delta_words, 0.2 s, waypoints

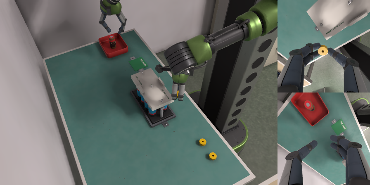R -149 656 932, 0 100 0, 99 0 -12, 34, tips 0 -26 145, 12 25 147, -12 25 147. L 106 694 576, 0 100 -3, 25 3 97, 17, tips 0 18 144, 12 -17 146, -12 -16 146. Base. Camera 1557, -4 76 64, 100 6 0

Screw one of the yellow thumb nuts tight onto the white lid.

R right 0 tipaway 0 close 1t500500500i500500500m500500500 L left 57 up 2 away 67 tipaway 1 ccw 34 close 15t500491497i500508497m500507497 B500500500
